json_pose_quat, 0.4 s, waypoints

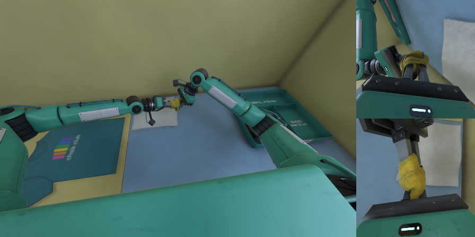R 596 -72 88, 0 49 -87, 96 23 13, 11. L 590 -51 116, 27 -89 -37, 46 45 -76, 13. Base. Head -8 52. Camera 130 -10 585, 61 -8 -79, -14 -99 0
{"right": {"position": [0.596, -0.072, 0.088], "rotation": [0.151, -0.588, -0.769, -0.201], "gripper": 0.011}, "left": {"position": [0.590, -0.051, 0.116], "rotation": [0.243, 0.131, 0.817, -0.506], "gripper": 0.013}, "base": [0.000, 0.000, 0.000], "head": [-0.138, 0.907]}

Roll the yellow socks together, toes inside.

{"right": {"position": [0.597, -0.072, 0.089], "rotation": [0.152, -0.588, -0.769, -0.200], "gripper": 0.006}, "left": {"position": [0.585, -0.045, 0.118], "rotation": [0.262, 0.168, 0.812, -0.494], "gripper": 0.014}}
